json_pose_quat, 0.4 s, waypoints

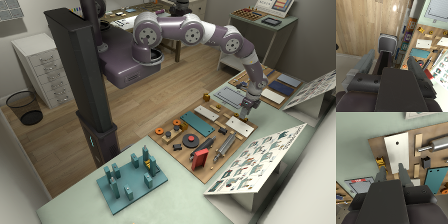R 444 -523 930, 0 1 -100, -100 -1 0, 37. L 405 -43 1234, 1 0 -100, 0 -100 0, 94. Base. Camera -432 -767 1679, 53 49 -69, 71 -70 5
{"right": {"position": [0.444, -0.523, 0.930], "rotation": [0.003, -0.710, 0.704, 0.000], "gripper": 0.037}, "left": {"position": [0.405, -0.043, 1.234], "rotation": [0.001, -1.000, 0.000, -0.003], "gripper": 0.094}, "base": [0.000, 0.000, 0.000]}

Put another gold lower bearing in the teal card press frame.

{"right": {"position": [0.453, -0.522, 0.926], "rotation": [0.000, -0.710, 0.704, 0.004]}, "left": {"position": [0.415, -0.043, 1.230], "rotation": [0.001, -1.000, 0.000, 0.002]}, "base": [0.040, 0.000, -0.003]}
